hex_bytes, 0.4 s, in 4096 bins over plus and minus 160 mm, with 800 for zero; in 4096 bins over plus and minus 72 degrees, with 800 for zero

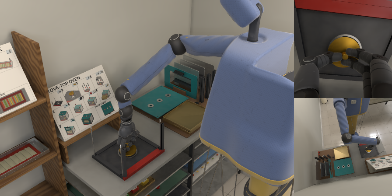R -139 1395 1660, 0 100 0, -66 0 -75, 0, tips 0 -12 158, 15 16 160, -15 5 159. Base. Camera 1440, -1 54 84, 100 2 0

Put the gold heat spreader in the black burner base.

7F980C84779384C801FFF800800800800800800800800800800800800
